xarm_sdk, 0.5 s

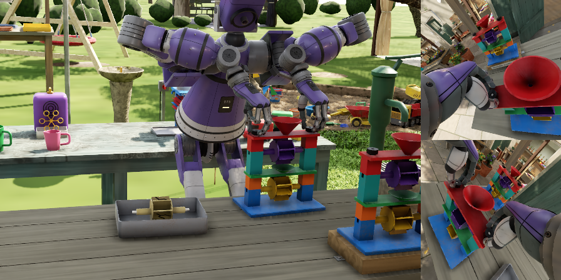R 509 -80 249, 0 0 -100, 85 52 0, 26, tips 15 27 125, 23 68 125, 6 67 125, -10 40 66. L 508 100 250, 1 -1 -100, -92 -40 0, 27, tips 15 -24 124, 24 -67 125, 7 -67 126, -10 -40 66. Base. Camera 2097 -772 665, -91 32 -25, 32 95 4
right.set_servo_cartesian([509.1, -79.5, 249.2, -179.8, 0.1, 121.4])
right.set_gripper_position(228)
right.move_thumb(15.2, 26.9, 124.5)
right.move_index(23.4, 68.3, 125.2)
right.move_middle(6.5, 67.0, 125.4)
right.move_ring(-9.8, 40.2, 65.9)
left.set_servo_cartesian([508.4, 100.0, 250.2, -179.9, -0.5, -66.4])
left.set_gripper_position(243)
left.move_thumb(15.4, -24.4, 124.1)
left.move_index(23.5, -67.0, 125.4)
left.move_middle(6.7, -66.8, 125.6)
left.move_ring(-9.9, -40.0, 66.0)
base.move(0.0, 0.0, 0.0)

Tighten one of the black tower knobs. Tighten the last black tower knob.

right.set_servo_cartesian([509.6, -79.5, 249.2, -180.0, -0.1, 137.8])
right.set_gripper_position(69)
right.move_thumb(14.9, 30.0, 124.4)
right.move_index(23.4, 61.4, 125.3)
right.move_middle(6.5, 62.4, 125.3)
right.move_ring(-9.8, 40.2, 65.3)
left.set_servo_cartesian([508.2, 99.7, 250.2, -180.1, -0.4, -46.7])
left.set_gripper_position(197)
left.move_thumb(15.0, -23.9, 124.2)
left.move_index(23.6, -57.4, 125.5)
left.move_middle(6.4, -63.5, 124.8)
left.move_ring(-9.9, -40.0, 65.3)
base.move(0.0, -0.1, 0.0)
